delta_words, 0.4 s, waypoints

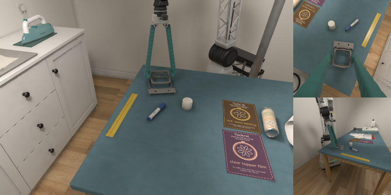R 72 553 964, 2 98 -20, -100 0 -8, 109. Camera 613, 0 60 80, 100 1 0

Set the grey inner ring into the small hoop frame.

R down 6 away 4 tipaway 1 close 9
